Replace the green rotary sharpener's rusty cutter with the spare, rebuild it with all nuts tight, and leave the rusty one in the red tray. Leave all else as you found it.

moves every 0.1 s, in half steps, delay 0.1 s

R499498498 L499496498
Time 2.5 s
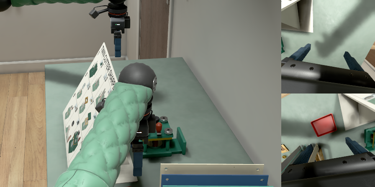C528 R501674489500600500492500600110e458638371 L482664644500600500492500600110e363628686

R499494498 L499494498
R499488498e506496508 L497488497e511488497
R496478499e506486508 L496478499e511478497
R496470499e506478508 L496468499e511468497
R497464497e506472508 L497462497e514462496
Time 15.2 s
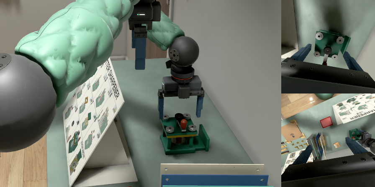C528 R501604489500600500492500600110e458567371 L534684562500600501600500510103e442579636

L498476499500554500489
L496478499500564500500
L498476499500576500485e507508492
L496474499500590500500e510506488
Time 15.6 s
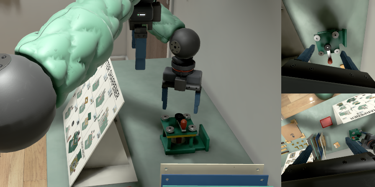C528 R501604489500600500492500600110e458567371 L534679562500600500597500477085e441578637

L498470499502602501486e507504490
L498470499502606501500e507510492
L498470499500600500492e506512493
L498476499500586500500e506512493
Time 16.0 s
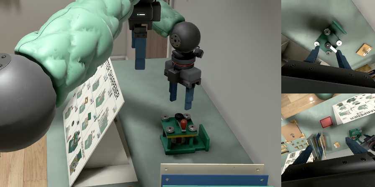C528 R501604489500600500492500600110e458567371 L534673562500600501555501416056e440577638

L498480499500572500492e510508488
L498484499500564500500e510510488
L498492499500554500496e510512488
L498508499500544500500
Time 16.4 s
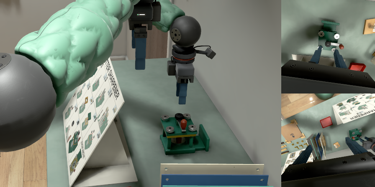C528 R501604489500600500492500600110e458567371 L534669562500600501503501400040e439576639

L498524499500534500500
L496534499500520500500
L498530499
L498516499
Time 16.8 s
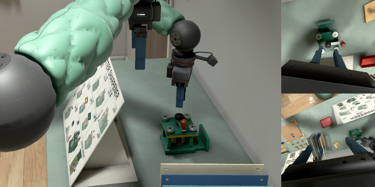C528 R501604489500600500492500600110e458567371 L534673562500600500478500402036e440579639

hold
hold
hold
hold
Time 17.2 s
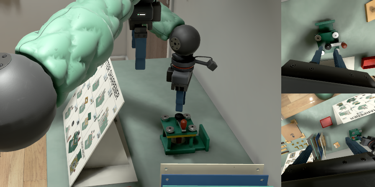C528 R501604489500600500492500600110e458567371 L534676562500600500477500403036e440581639

hold
hold
L496510501
L493522502
L493530502e513522483
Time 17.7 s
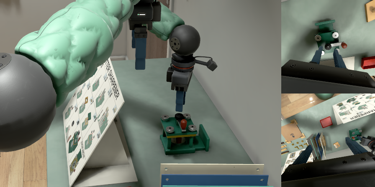C528 R501604489500600500492500600110e458567371 L534676562500600500477500403036e440581639

L496528501
L498524499
L498518499
hold
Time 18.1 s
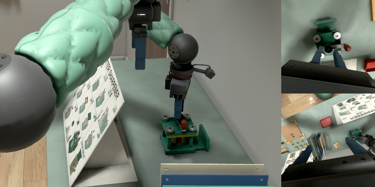C528 R501604489500600500492500600110e458567371 L533683562500600500477500403036e440584639

hold
L496498499
L498498499500500500478
L498498499
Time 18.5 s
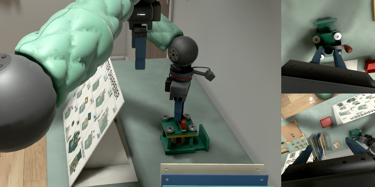C528 R501604489500600500492500600110e458567371 L533685562500600500477500403036e441584638

hold
hold
hold
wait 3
L498500499500454500500e513512483
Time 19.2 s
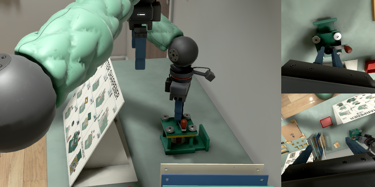C528 R501604489500600500492500600110e458567371 L533685562500600500477500403024e441585638

L498502499500410500500
L496502499500388500500e514508481
L498502501500386500500
L498502501500384500500e514506481
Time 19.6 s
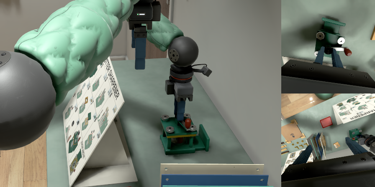C528 R501604489500600500492500600110e458567371 L533685562500600500527500404024e441584638

L498502501500384500500
L498502501501384498500e514502481
L497502503501384498500
L497502503500384500500e514502481
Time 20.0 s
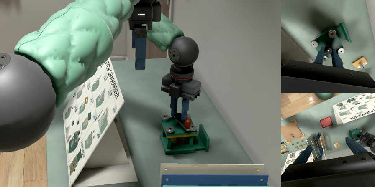C528 R501604489500600500492500600110e458567371 L533685562500600500588500453024e441583637

L497502503500384500500
L497502503502382501500e511502483
L495502503502384501500e515502479
L495502503502384501500
